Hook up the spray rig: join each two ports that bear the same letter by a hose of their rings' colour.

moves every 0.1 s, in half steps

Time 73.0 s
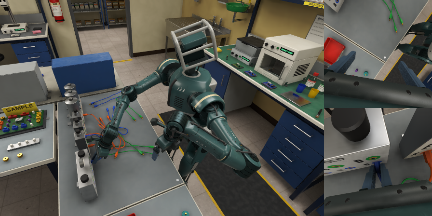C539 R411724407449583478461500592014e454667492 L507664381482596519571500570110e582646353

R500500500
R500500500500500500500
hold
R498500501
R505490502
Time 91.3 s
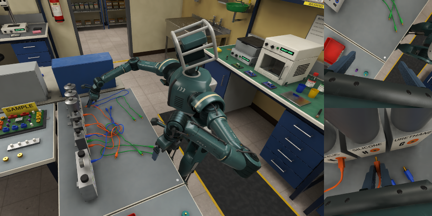C539 R365723530452585479460500592014e454657578 L507664381482596519571500570110e582646353

R480500492
R482500492
R480500492
R478500491
R472500489496498508500
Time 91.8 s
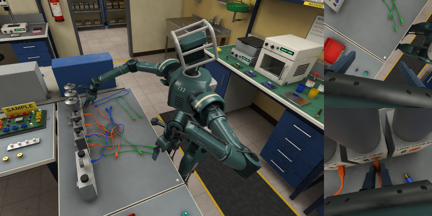C539 R361724528453586479461500592014e451659573 L508664381482596519571500570110e582646353

R465500487494498513500
R465498487500502500500
R462492484507506489500
R460494485502504499500e479496461
R467498486492500520500e501498504
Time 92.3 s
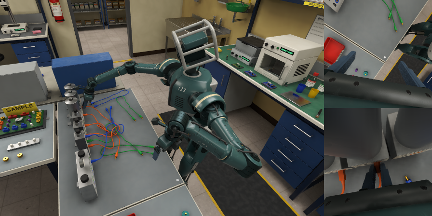C539 R359724527458589482461500592014e448659566 L508664381481596519571500570110e582646353

R485498495491498521500
R503496501495500510500
R505496502
R504496500499500503500
hold
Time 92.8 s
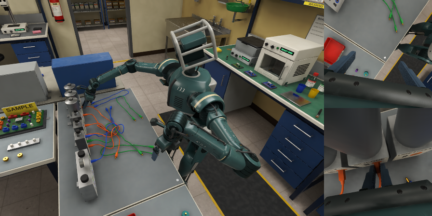C539 R358724527452585479461500592014e450658571 L507665381482597519571500570110e582646353

hold
R502498499500500500513
R500500500
hold
R500500500
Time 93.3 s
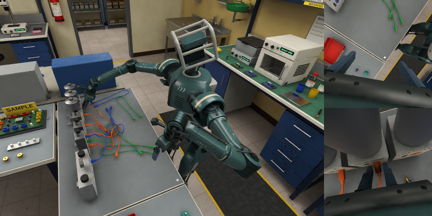C539 R359724527452585479461500592027e450658571 L507664381482596519571500570110e582646353

R505490502
R510474505
R519448510
R526426512
R530404512
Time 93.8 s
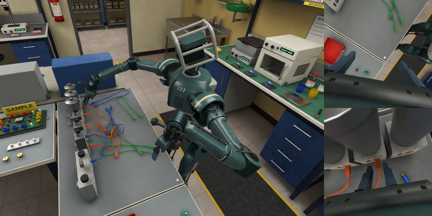C539 R362714529452585479461500592027e453654577 L507665381482596519571500570110e582646353

R529392510
R525382510e519460529
R523378511e515458518
R523376511
R525376510
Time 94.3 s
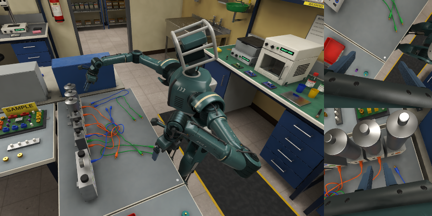C539 R369683532452585479461500592027e458645584 L507665381482596519571500570110e582646353

R524376508
R524378508
R522382509
R520390508
R515418505e496466489
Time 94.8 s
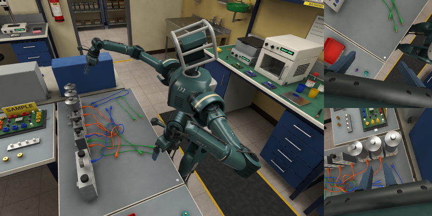C539 R376652535452585479460500592027e459637584 L507664381482596519571500570110e582646353

R508446505
R505474502
hold
hold
R498500501
hold
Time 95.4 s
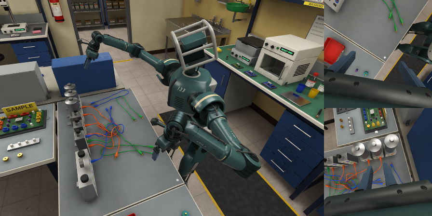C539 R377645535452585479460500592027e459634583 L507664381482596519571500570110e582646353

hold
B499496500
B499489500
B499482500
B500475500
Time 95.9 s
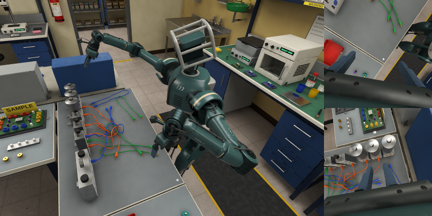C539 R375645540452585479460500592027e457634586 L506664386482596519571500570110e580646357

B500470500
B500467500
B499466500
B499467500
B499469500
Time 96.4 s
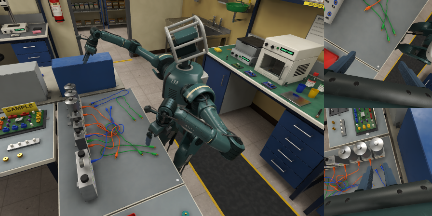C539 R369645556452585479460500592027e451634602 L499664402482596519571500570110e574646372

B499474500
B500480500
B500487500
hold
hold
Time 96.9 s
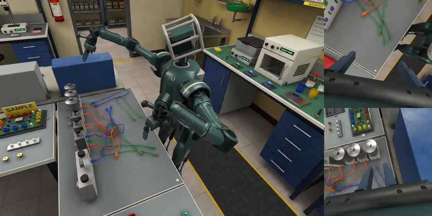C539 R365645563452585479460500592027e447634611 L496664409482597519571500570110e570646381

hold
hold
hold
hold
hold
hold
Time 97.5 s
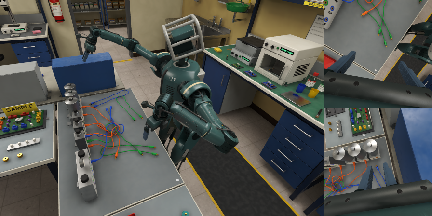C539 R366645563452585479460500592027e447634610 L496664409482596519571500570110e570646381

R507508485500496500500
R517516466500492500500
R532528437500486500500
R543538414500480500500
R551546400499476498500
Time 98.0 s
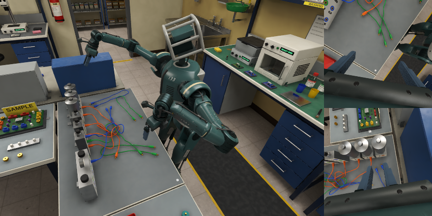C539 R372650551454585475452499588027e447636610 L496664409482596519571500570110e570646381

R553548395499476498500e490508489
R556548392499476498500e484502480
R556548392500474500500e480504473
R556550392500474500500e475506467
R556550392499474498500e473504461
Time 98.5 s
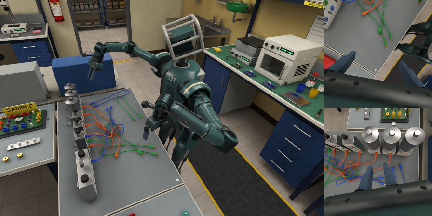C539 R386663523461586466434499575027e442638605 L496664409482596519571500570110e570647381

R556548392499474498500
R556550392500474500500
R556548392500476500500
R557548394500476500500
R557548394499474498500e470508426
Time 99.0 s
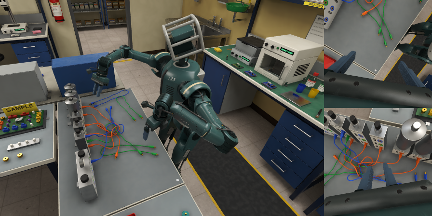C539 R401676495470586459419500558027e434640590 L496664409482597519571500570110e570647381

R555548395500474500500
R555548395500474500500
R557550394500474500500
R555548395500476500500
R556548396500476500500e493516405
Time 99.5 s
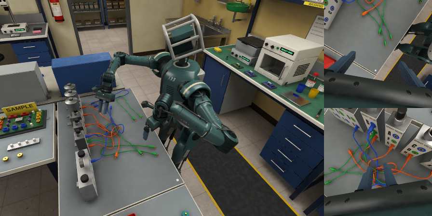C539 R416689467481586453407500538027e428645568 L496664409482597519571500570110e570646381

R557548394500474500500
R557548394500474500500
R556550396500476500500
R554552399500476500500
R551556407500478500500e526530409
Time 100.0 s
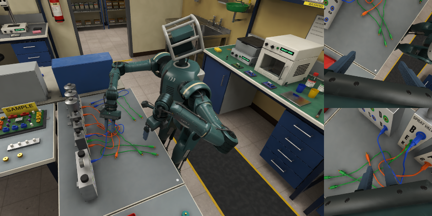C539 R430702440492587451401500516027e431652541 L496664409482597519571500570110e570647381

R545556415500480500500e530528421
R533548439500486500500
R520532461498490501500
R508516482
hold
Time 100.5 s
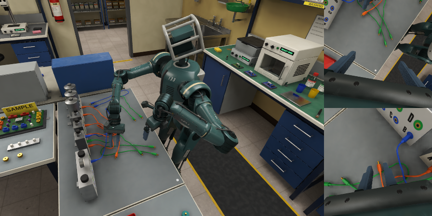C539 R438712425498587450400500504027e437658527 L496665409482597519571500570110e570647381

hold
hold
hold
R499518498502500499496
R501538497
R506558498
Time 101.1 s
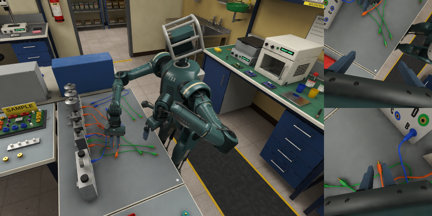C539 R439717425498587451400500504023e437660526 L496664409482596519571500570110e570647381

R506566498
R504564499500498500500
R504556499e511526494
R502544499e509516495
R500530500
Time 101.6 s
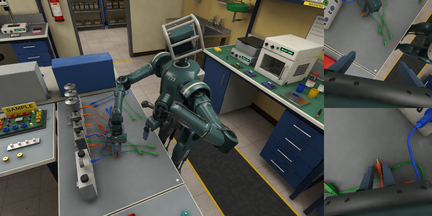C539 R439732424499587451400500503023e440668525 L496664409482596519571500570110e570647381

R500516500
hold
hold
R500504500500500500477
hold
hold
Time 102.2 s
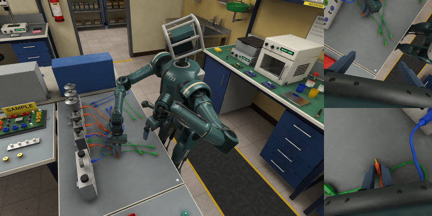C539 R440733424499587450400500503015e441669525 L496664409482596519571500570110e570646381

hold
hold
R496504501
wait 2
R498488501
R498470501
R499442498
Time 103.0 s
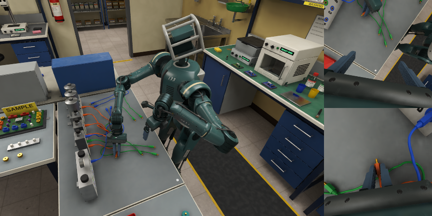C539 R440730424499587450400500503014e440667525 L496665409482596519571500570110e570646381

R500426500
R494416507499502498500
R488416519501506497500e479448525
R474422544502512499500
R460432566500516500500
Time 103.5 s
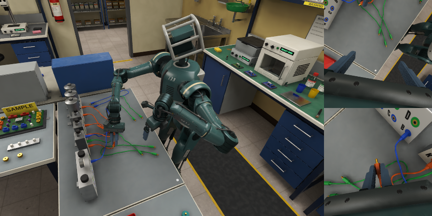C539 R437710429497587451400500507014e435656531 L496665409482596519571500570110e570647381

R448448585500520500500
R440464599500524500500
R437478606500528500500e479482599
R436488611502528499500e486482601
R436490611502528499500e494484598
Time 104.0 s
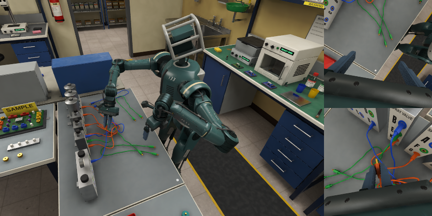C539 R422700454486587452404500529014e428650556 L496664409482596519571500570110e570646381

R436492611502528499500
R436490609500528500500
R436488611500528500500
R436488611502526499500
R434490611503526501500e520490584
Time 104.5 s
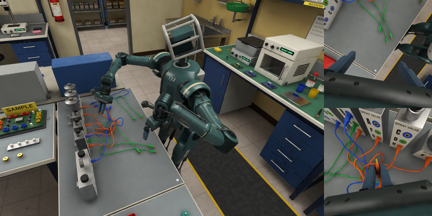C539 R405698483475587457415501552014e431649581 L496664409482596519571500570110e570647381

R436490611503528501500e526488578
R436488611500528500500e530492574
R436490611502528499500e531498567
R437492613503528501500e534494562
R437494613503528501500
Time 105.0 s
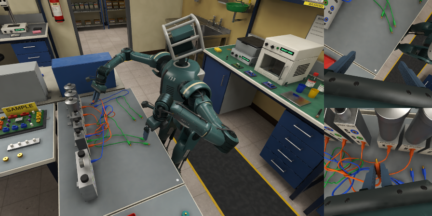C539 R388695512464587466430500572014e438647600 L496665409482596519571500570110e570646381

R438500610500526500500
R441520605502524499500
R445542599503524501500
R450564591501522502500
R454578583501520502500
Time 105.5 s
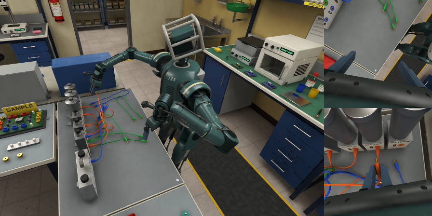C539 R373702538457587474448500586014e445650609 L496665409482596519571500570110e570646381

R456586576503518501500
R458584565503516501500e499518496
R458572543500510500500e491514486
R461556521500506500500
R467536504
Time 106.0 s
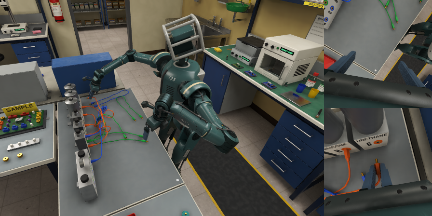C539 R362722552455587480459500591014e444655608 L496665409482596519571500570110e570646381

R476520494
R489506493501500502500
R497502497
R500500500
hold
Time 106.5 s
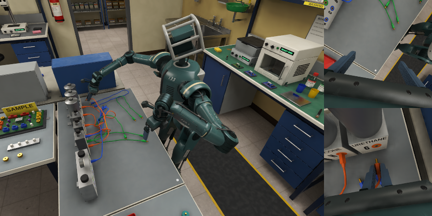C539 R359724551454587481460499592014e442656605 L496664409482596519571500570110e570646381

hold
R485500499498500505500
R468502499495500510500
R464502496495498510500
R472500493
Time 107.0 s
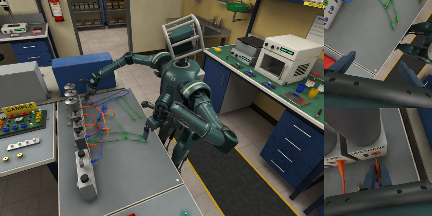C539 R354724551450584478460500591014e441657603 L496664409482596519571500570110e570646381

R478500493501500502500
R480500492
R478500493
R478500493
R470502488496498508500
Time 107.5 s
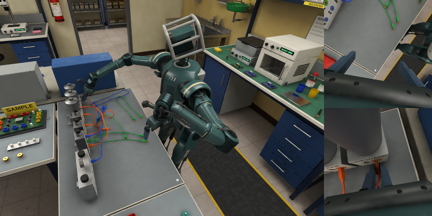C539 R349724549450584479460499592014e439658599 L496664409482596519571500570110e570646381

R465504487495496515500
R463502486500500504500
R460498483506506487500
R460498483504504494500
R465502485493500515500
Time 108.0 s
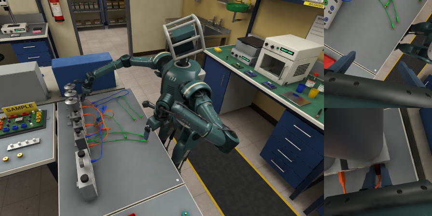C539 R348724549455587482460499592014e436659593 L497664409481596519571500570110e570646381

R478502491491498521500e508500516
R496500500494498513500
R500500500498498505500
hold
R499500498
